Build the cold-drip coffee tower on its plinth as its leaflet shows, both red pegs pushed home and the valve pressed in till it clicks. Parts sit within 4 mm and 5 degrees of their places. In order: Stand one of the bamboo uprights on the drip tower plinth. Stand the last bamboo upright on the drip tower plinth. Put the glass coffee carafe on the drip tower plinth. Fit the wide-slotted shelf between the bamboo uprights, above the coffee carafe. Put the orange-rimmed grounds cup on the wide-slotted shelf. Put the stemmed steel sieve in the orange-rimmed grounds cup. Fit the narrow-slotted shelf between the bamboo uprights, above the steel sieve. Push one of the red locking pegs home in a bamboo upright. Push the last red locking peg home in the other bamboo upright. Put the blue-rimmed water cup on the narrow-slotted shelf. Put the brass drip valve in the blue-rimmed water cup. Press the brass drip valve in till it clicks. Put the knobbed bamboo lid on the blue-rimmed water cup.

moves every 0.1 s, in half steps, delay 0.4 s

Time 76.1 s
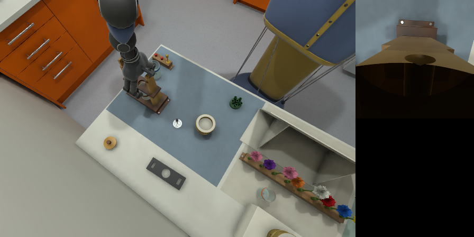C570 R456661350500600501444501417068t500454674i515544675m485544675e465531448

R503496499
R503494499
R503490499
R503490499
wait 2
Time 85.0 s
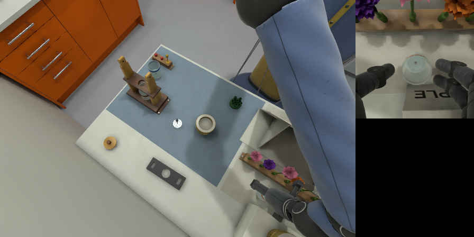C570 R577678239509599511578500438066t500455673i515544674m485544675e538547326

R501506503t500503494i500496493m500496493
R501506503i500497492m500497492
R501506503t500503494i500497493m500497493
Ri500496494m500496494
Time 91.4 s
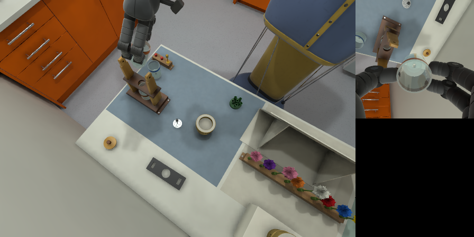C570 R466598339476595479477473406040t500466658i515530660m485527660e482497464

R472600525510518478500e466560483
R479600518509516480500e469560478
R487598511507514483500e473558475
R493588508507510488500
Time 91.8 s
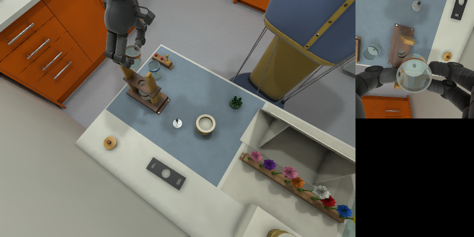C570 R456616348494599487457486411040t500466658i515530660m485527660e475509465

R498564503504508493500e476556486
R501542503502506497500e476558498
R502518501e485540503
R503502499500500500500
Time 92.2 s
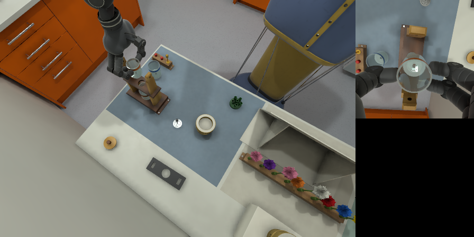C570 R452638352507600493446498416040t500466658i515530660m485527660e469520459

hold
hold
hold
hold
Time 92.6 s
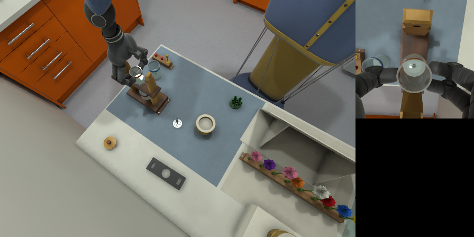C570 R452646352510599494443501418040t500466658i515530660m485527660e466527459

hold
R504496500
hold
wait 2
R505506498
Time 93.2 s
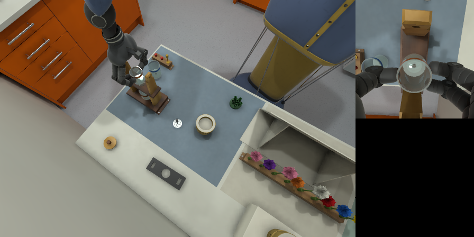C570 R452646352510599495444501417040t500466658i515530660m485527660e466527459

R507514499
R507516499
R504512500
R503512499
R502512501
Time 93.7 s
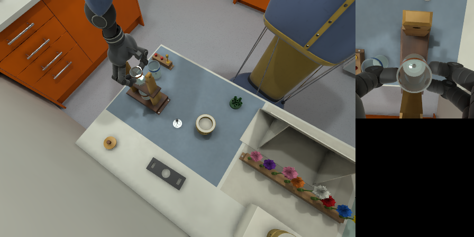C570 R452647352510599495444501417040t500466658i515530660m485527660e466528459

R503512499
R503510499
R503504499
hold
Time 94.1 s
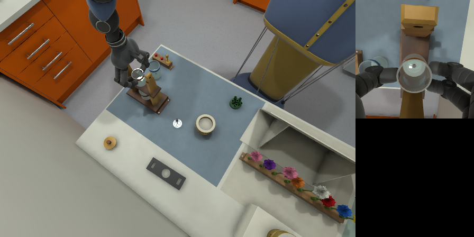C570 R452651352510599495444501417040t500466658i515530660m485527660e465530458

hold
Rt500504499i500497500m500497499
R503498499t500500499i500499500m500499500
Rt500498500i500501500m500502500
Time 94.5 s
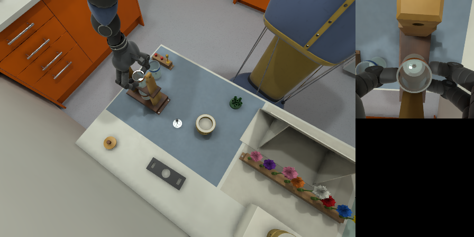C570 R452653352510599495444501417040t500466658i515530660m485527660e465531458

Rt500497500i500503500m500503500
Rt500497502i500504500m500504500
Rt500495506i500508507m500510507
Rt500492513i500509512m500512512
Rt500494511
Rt500495507i500504506m500506506
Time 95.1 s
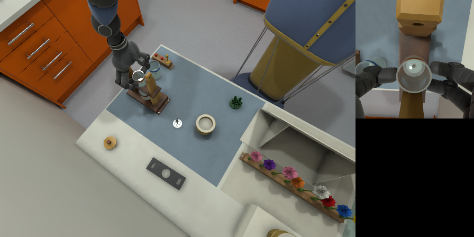C570 R452653352510599495444501417046t500463659i515532660m485530660e465531458

Rt500499502
Rt500501500m500501501
Rt500499500
Rt500502498
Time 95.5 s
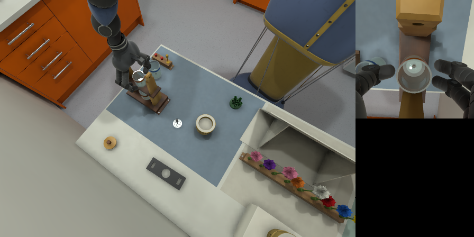C570 R452653352510599495444501417065t500455671i515542672m485542672e465531458

Rt500501499
hold
hold
R503482502
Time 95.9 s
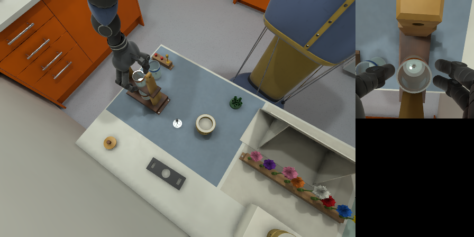C570 R452653352510599495444501417065t500456671i515543673m485543673e465531458

R502466501e505484503
R501446503e510472503
R501430503501500503500t500502498i500496494m500495494
R504410500496496507500t500508492i500488488m500488488
R509400496492492514500t500512488m500488489e518460533
R518398492488490521500i500490493m500490493e520458541
